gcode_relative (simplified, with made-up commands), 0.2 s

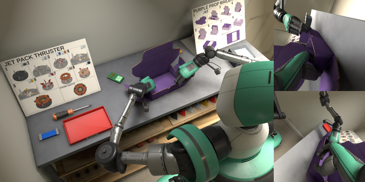R 469 -78 70, 18 12 -98, -11 99 10, 25, tips 16 25 124, 23 69 125, 6 61 118, -10 40 66, -22 39 60. L 548 107 24, 59 0 -81, -5 100 -4, 0, tips 15 -42 124, 23 -53 125, 6 -53 126, -10 -43 56, -22 -42 51. Base. Camera -149 503 1035, 55 -27 -79, -43 -90 1

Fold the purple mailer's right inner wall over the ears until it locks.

T1 G91 G1 X6.2 Y0.5 Z-1.1 A0.0 B0.0 C0.0 S16.5
T1 M100 (thumb) 1.1 9.7 -1.5
T1 M100 (index) -0.5 -4.7 -0.5
T1 M100 (middle) -0.3 -2.9 -0.5
T1 M100 (ring) 0.1 -0.3 -2.7
T1 M100 (little) 0.8 0.0 -2.3
T2 G91 G1 X0.0 Y0.1 Z0.5
